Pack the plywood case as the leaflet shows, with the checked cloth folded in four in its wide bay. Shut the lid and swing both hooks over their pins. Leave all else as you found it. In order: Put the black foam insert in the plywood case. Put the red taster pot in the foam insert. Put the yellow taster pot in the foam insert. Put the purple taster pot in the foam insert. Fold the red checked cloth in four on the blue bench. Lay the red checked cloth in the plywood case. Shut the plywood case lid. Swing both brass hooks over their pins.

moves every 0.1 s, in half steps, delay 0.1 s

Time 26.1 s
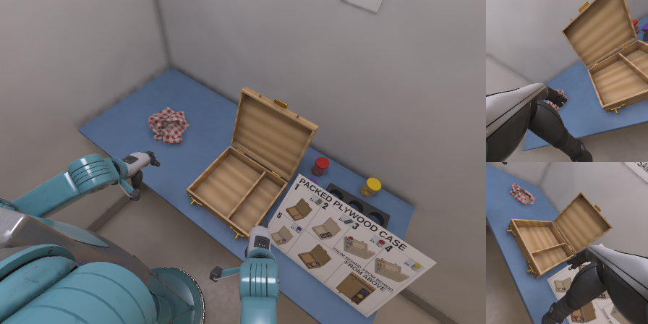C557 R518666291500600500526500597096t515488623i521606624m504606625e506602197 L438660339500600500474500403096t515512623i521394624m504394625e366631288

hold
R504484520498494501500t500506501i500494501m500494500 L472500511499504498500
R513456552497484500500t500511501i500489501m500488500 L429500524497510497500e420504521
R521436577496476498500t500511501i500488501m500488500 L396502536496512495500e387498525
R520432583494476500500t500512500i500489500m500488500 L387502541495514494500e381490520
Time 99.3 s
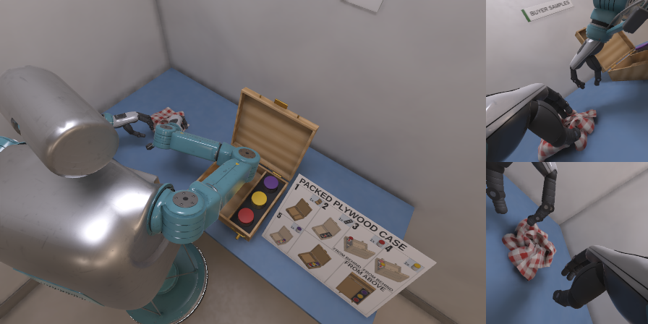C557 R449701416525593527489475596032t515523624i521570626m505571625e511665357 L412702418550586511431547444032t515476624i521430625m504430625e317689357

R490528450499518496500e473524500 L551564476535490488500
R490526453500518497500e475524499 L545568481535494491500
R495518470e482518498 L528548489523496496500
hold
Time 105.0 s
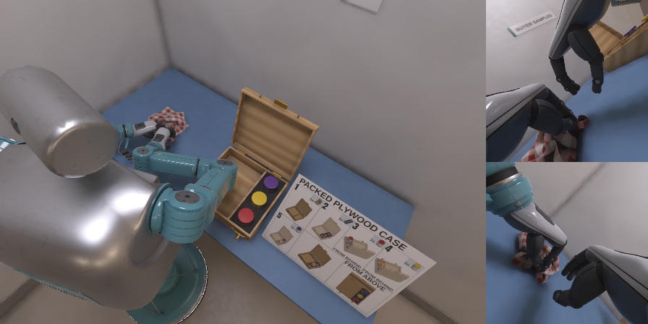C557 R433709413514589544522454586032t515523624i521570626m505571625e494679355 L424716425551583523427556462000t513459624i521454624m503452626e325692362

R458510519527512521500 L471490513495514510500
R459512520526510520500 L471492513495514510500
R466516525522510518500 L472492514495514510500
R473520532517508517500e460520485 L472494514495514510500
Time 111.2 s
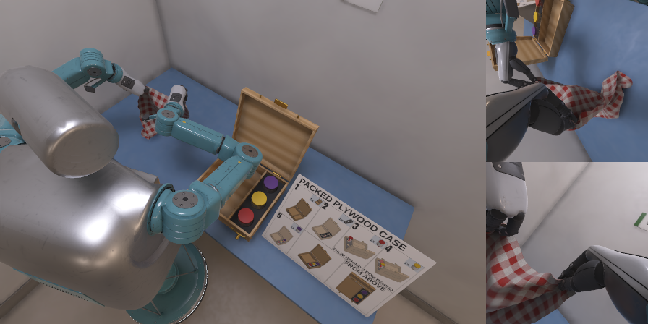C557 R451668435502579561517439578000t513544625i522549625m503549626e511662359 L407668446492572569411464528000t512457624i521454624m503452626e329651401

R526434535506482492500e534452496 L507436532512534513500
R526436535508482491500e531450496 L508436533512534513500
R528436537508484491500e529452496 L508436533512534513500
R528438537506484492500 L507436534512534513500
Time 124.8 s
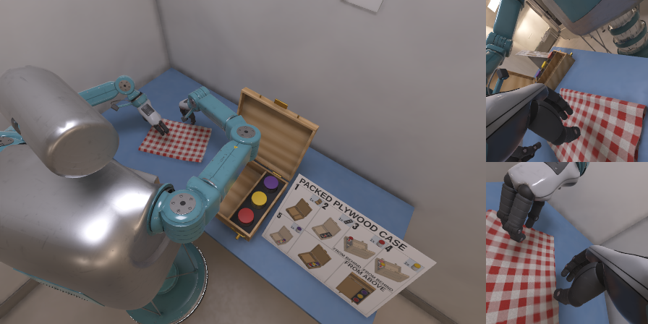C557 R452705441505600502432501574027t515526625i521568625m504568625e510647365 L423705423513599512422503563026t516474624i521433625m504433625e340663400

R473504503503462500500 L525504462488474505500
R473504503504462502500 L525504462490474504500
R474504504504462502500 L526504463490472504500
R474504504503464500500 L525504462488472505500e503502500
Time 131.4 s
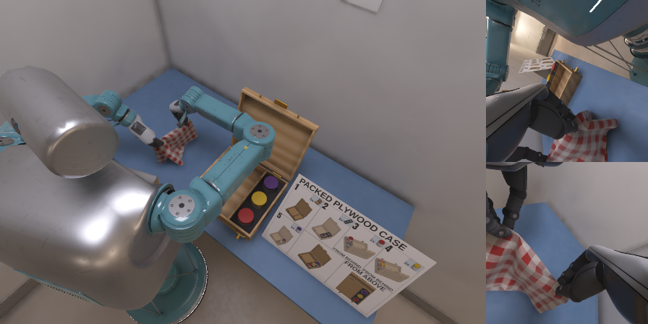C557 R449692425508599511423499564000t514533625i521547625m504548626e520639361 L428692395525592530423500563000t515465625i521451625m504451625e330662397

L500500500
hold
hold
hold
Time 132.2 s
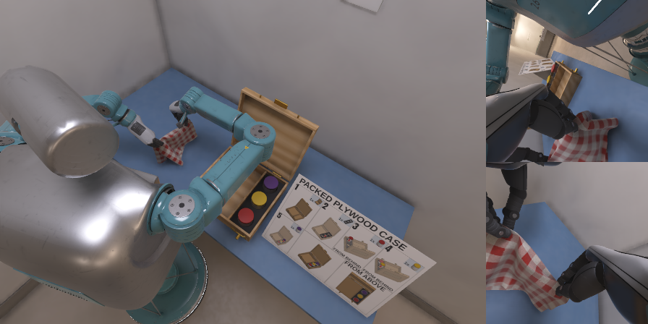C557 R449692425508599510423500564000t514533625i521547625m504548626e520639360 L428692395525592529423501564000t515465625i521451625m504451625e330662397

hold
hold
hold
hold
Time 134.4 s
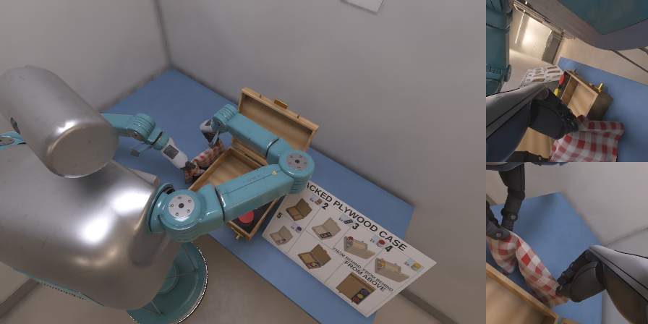C557 R484693399518598502425512565000t514533625i521547625m504548626e542635334 L463693370532592524426509567000t515465625i521451625m504451625e365671398

R565514453492502491500 L564512451495504494500
R558516456491502490500 L558514456495504491500
R553520460488502489500 L553520460495504491500
R549524464488502489500 L549524464493504490500
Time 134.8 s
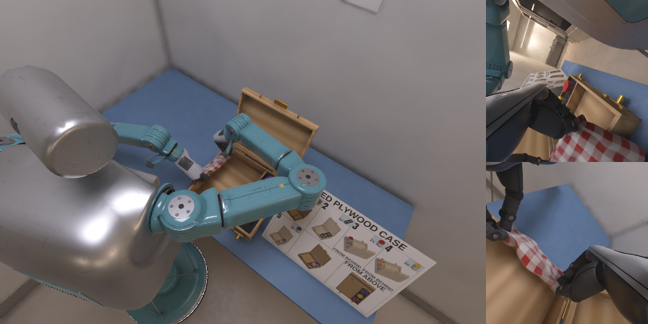C557 R498696390524597496427521566000t514533625i521547625m504548626e547634322 L477696360537591519428515568000t515465625i521451625m504451625e378675393

R547530466489502488500 L547526466492504491500
R544534468491500490500 L543530467493504493500e528510483
R540534472493500493500 L540534470497504494500e527494494
R534538475 L534538475499502496500e527488497
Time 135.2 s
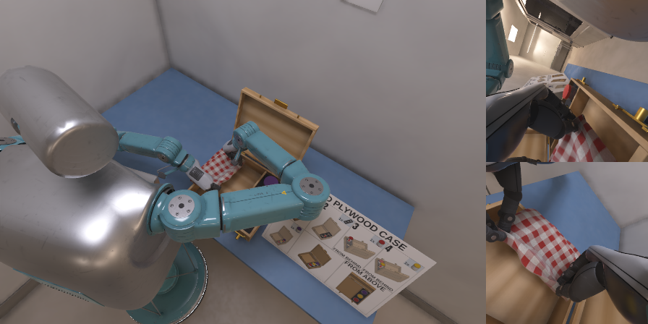C557 R508702382531594489430531564000t514533625i521547625m504548626e549635316 L487702352542590514431522569000t515465625i521451625m504451625e385678388

R531540478 L529540479e525496489
R528542480 L527542479
R525544480 L525544480
R525544480 L524544481
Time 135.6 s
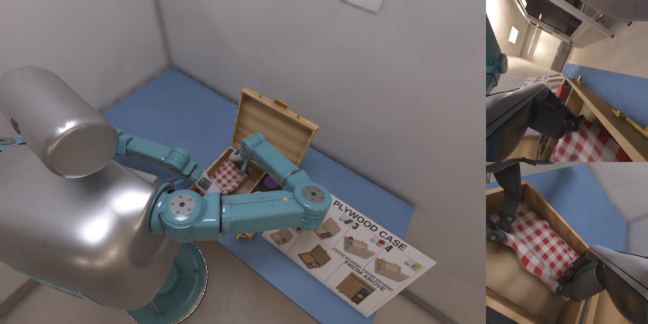C557 R514711378532594488430532564000t514533625i521547625m504548626e550637310 L493711348543589513432523569000t515465625i521451625m504451625e390677386

R525542483 L522542483
R515526489 L515526489
hold
hold
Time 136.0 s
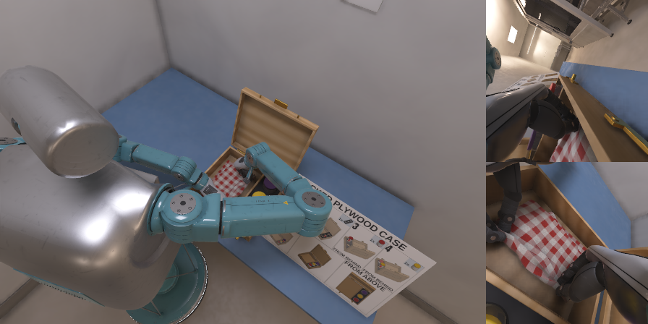C557 R518718375532594488430532564000t514533625i521547625m504548626e550639307 L497717345543589513432523569000t515465625i521451625m504451626e394680381

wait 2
Rt507546477 Lt505457477
Rt505535484i497483490m501493494 Lt504467484i498518490m501507494
Rt502514495i500504500m500507499 Lt501489495i500499498m500494498
Rt501497499i499512500m500513499 Lt500505499i500486500m500486500
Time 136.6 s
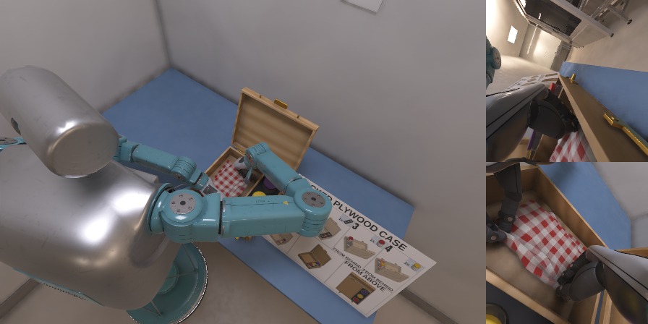C557 R518718375532594488430532564000t514533625i521547625m505548626e550639307 L497717345543589513432523569000t515465625i521451625m504451625e394680381

R499500501t501493499i499517500m499516500 Lt500509500i500483500m500485500
Rt501490500i499515499m499513500 Lt499512501i500485500m501488501
Rt500495500i500509500m499506500 Lt500506501i500495500m500495500
Ri500501501m500501501 Lt500501500m500499500
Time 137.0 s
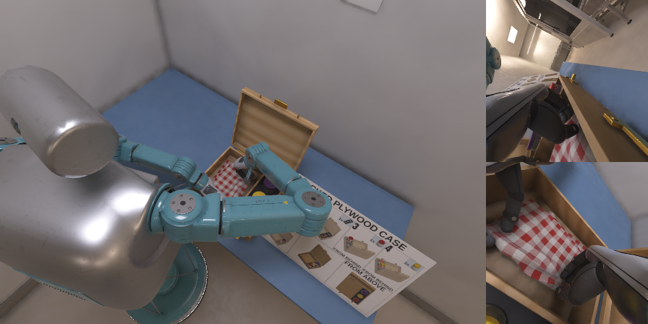C557 R518718375532594488430532564021t515529624i521564625m504565625e550639307 L497718345543589513432523569021t515471624i521434625m504435625e394680381

Rt500501501 Lt500499500m500501500
L499498501i500501500
R500500500
R500498500i500499500 L499498501
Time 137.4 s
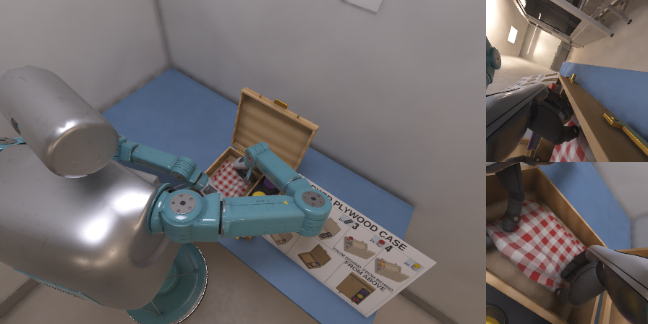C557 R518718375532594488430532564023t515528625i521566626m504566626e550639307 L497717345543589513432523569023t515472624i521434625m504434625e393680381

R499494501 L499494501
R499474501 L499472501
R497450503 L497450503
R497430503 L494434505
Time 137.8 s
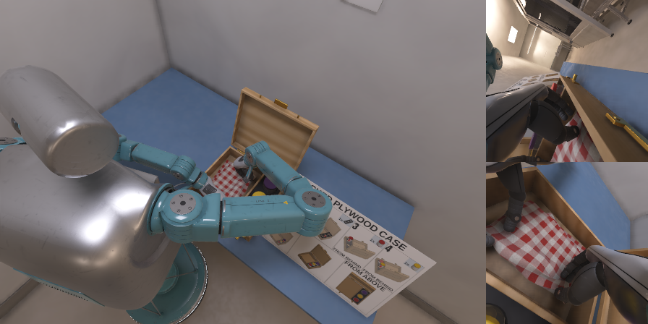C557 R518715375532594488430532564022t515528625i521565626m504566626e550638307 L497715345543589513432523569022t515472624i521434625m504434625e393679382

R498426504501504499500 L492428512499500501500e507458534
R501436504504516499500e502476487 L489426523491500508500e508430551
R503448506509528498500 L484430533483500517500e505408560
R504454507511534498500 L479432543479500522500e498402555
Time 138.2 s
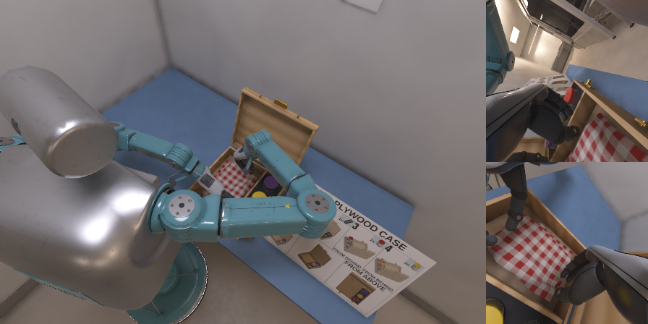C557 R517701376532594488434531568022t515528625i521565626m504566626e550634304 L495700348542590511431523569022t515472624i521434625m504434625e394670389

R505456506511536498500 L478434547479500522500e492406548
R505456506513534499500 L476434548478500520500e487416539
R505456506513534499500 L477436550478500520500e487424530
R507456507511536498500 L476434548478500520500e487430522
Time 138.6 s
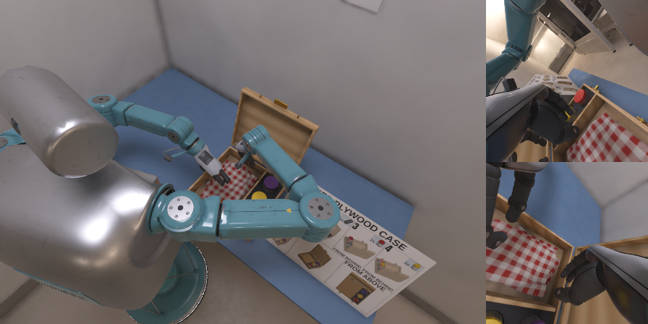C557 R518692377530595489453525585022t515528625i521565626m504566626e550631301 L489687357528596497428523565022t515472624i521434625m504434625e393651399

R507460507511534498500 L478438544479500519500e488438516
R503474506507520499500i500501500 L487460528487500512500e495462507
L495486510
hold
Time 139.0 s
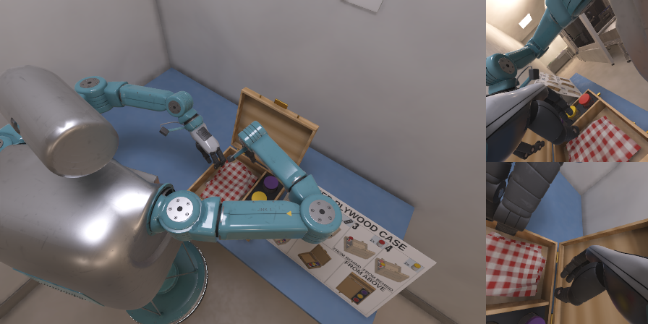C557 R519684379529595489473519595022t515528625i521565626m504566626e550630299 L485675365516597484425523562022t515472624i521434625m504434625e391638403

L500502500
hold
hold
R499496499 L500496500e503508497
R499482499e499500499 L499484499e502520490
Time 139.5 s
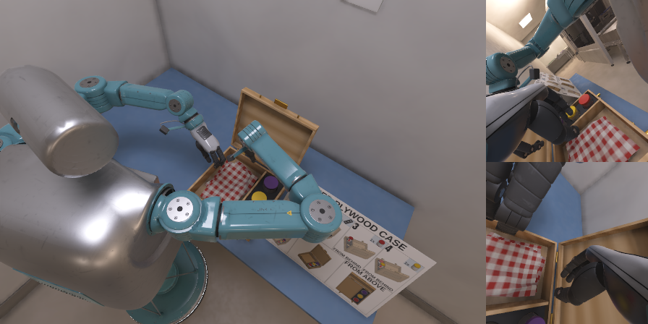C557 R519684379529595489473519595023t515528625i521566626m504566626e550630300 L485675365516597484425523562022t515472624i521434625m504434625e391638403

R499466499501500499500e497490497 L500468497e504518480
R500454497e496478498 L500452497e507506475
R500446500e497474500 L500446497e509494474
R500450500e496472501 L500450500e506486476
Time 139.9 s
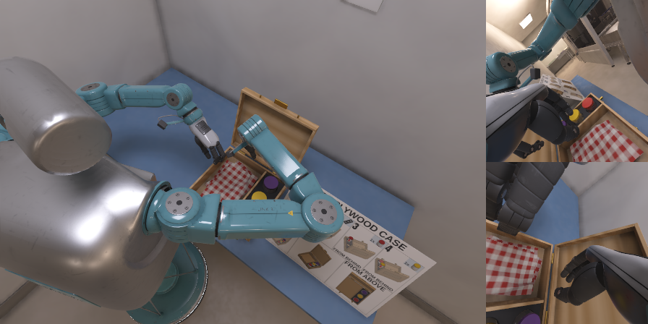C557 R519675378529595490473518595023t515528625i521566626m504566626e550627299 L485666365516597484425523562022t515472624i521434625m504434625e392641399

R501456501e496470501 L501456501e505480479
R500460500e497472500 L500462500e504478480
R500460500e496474501 L500460500e505478479
R500460500e496472501 L500460500e505478479
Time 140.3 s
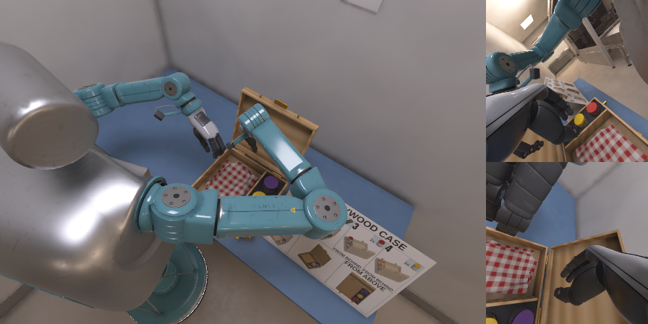C557 R519666378529595490473518595023t515528625i521566626m504566626e549622299 L485657365516597484425523562022t515472624i521434625m504434625e393637395

R501464501e496476501 L500464500e507480478
R501474501e494480500 L500472500e506484476
R501488501e496494501 Le505498479
R500498500499500501500e497504503
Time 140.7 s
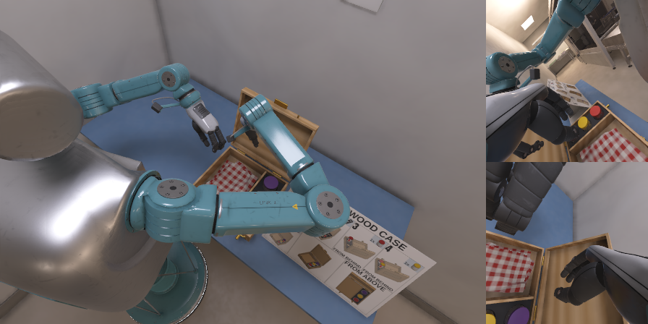C557 R519659379529595490474518595023t515528625i521566626m504566626e548616299 L485650365516597484425523562022t515472624i521434625m504434625e394633390

hold
L500498503
hold
B499499499
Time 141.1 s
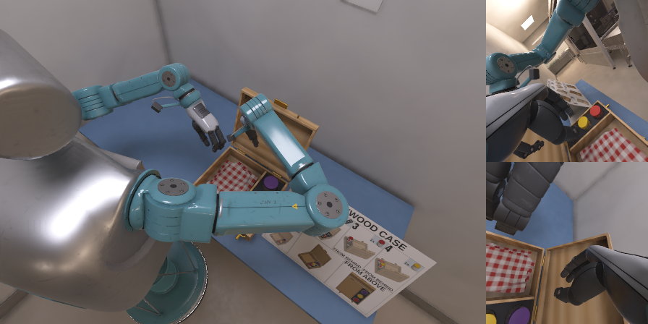C557 R519659379529595489473519594023t515528625i521566626m504566626e548617299 L484650365516597484425523562022t515472624i521434625m504434625e394634389

B494496493
B483489482
B470482468
B460475456
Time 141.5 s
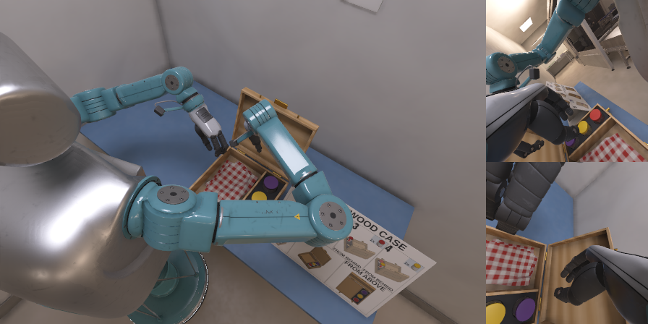C557 R523659370528595487477519595023t515528625i521566626m504566626e549617292 L488650358515597483427523565022t515472624i521434625m504434625e397634386

B453472449
B450470447
B452472449
B458475454
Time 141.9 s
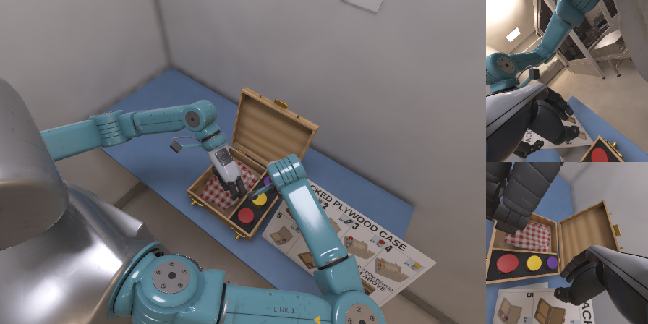C557 R538659328526595484492519598023t515528625i521566626m504566626e551617250 L502650321512597481438523575022t515472624i521434625m504434625e415634365

B467480464
B479487477
B492495490
hold
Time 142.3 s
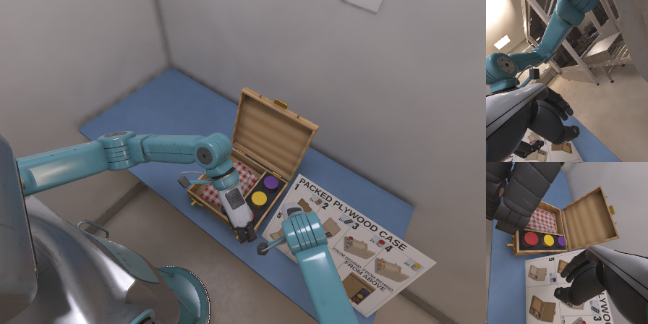C557 R544659300524595482501518598023t515528625i521566626m504566626e549617217 L507650297510598480446522581022t515472624i521434625m504434625e426634347

hold
hold
hold
hold
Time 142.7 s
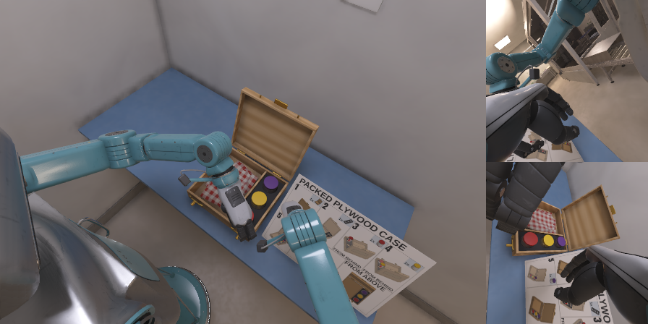C557 R543659302524595481501519598023t515528625i521566626m504566626e549617217 L506650299511597480446523581022t515472624i521434625m504434625e427634347

hold
hold
hold
hold
